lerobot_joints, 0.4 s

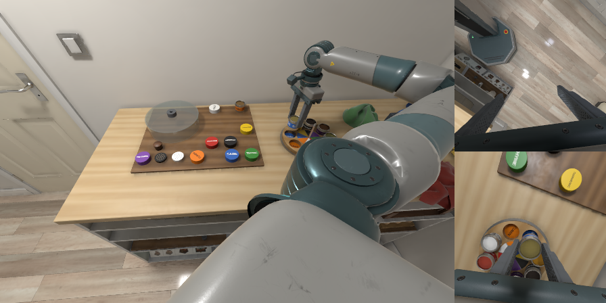R joints 90 115 -91 110 -90 89 -60, 254 -703 101, 0 0 -100, 82 -57 0, 53. L joints -1 116 14 129 118 -83 41, 379 422 273, 0 0 -100, 0 100 0, 128. Torso joints 730. Base. Head -51 49. Camera 101 -61 572, 42 -51 -75, -77 -64 0
{"right_j1.pos": 90.0, "right_j2.pos": 114.8, "right_j3.pos": -90.6, "right_j4.pos": 109.9, "right_j5.pos": -90.1, "right_j6.pos": 89.4, "right_j7.pos": -59.9, "right_grip.pos": 42, "left_j1.pos": -1.1, "left_j2.pos": 115.8, "left_j3.pos": 13.8, "left_j4.pos": 129.3, "left_j5.pos": 117.8, "left_j6.pos": -82.9, "left_j7.pos": 41.0, "left_grip.pos": 100, "t1.pos": 729.6, "forward.pos": 0.0, "left.pos": 0.0, "turn_left.pos": 0.0, "pan.pos": -50.5, "tilt.pos": 48.6}

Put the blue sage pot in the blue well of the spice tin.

{"right_j1.pos": 90.5, "right_j2.pos": 114.8, "right_j3.pos": -92.8, "right_j4.pos": 110.0, "right_j5.pos": -90.8, "right_j6.pos": 88.0, "right_j7.pos": -59.8, "right_grip.pos": 34, "left_j1.pos": -1.1, "left_j2.pos": 115.8, "left_j3.pos": 13.8, "left_j4.pos": 129.3, "left_j5.pos": 117.7, "left_j6.pos": -82.9, "left_j7.pos": 41.1, "left_grip.pos": 100, "t1.pos": 730.1, "forward.pos": 0.0, "left.pos": 0.0, "turn_left.pos": 0.0, "pan.pos": -50.5, "tilt.pos": 48.6}
